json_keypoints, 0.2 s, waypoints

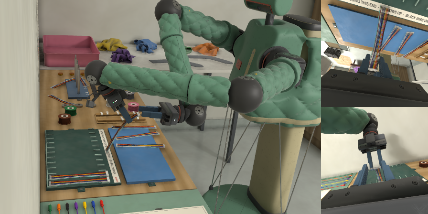R 725 354 969, 99 1 10, 1 -100 1, 39. L 783 354 946, -56 0 -83, 0 -100 0, 26. Base. Camera 1077 1688 1545, -28 -89 -37, -96 26 9
{"right": {"points": [605.3, 352.8, 956.5, 724.3, 383.3, 968.8, 724.9, 324.6, 969.3]}, "left": {"points": [849.6, 354.3, 1045.3, 782.6, 331.1, 945.8, 782.6, 377.0, 945.7]}, "base": [0.0, 0.0, 0.000]}

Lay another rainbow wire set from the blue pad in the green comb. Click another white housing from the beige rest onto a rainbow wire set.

{"right": {"points": [603.4, 353.2, 959.7, 722.6, 383.5, 972.1, 723.0, 324.8, 972.6]}, "left": {"points": [849.9, 354.4, 1045.2, 782.9, 344.1, 945.6, 782.9, 364.1, 945.6]}, "base": [0.0, 0.1, 0.000]}
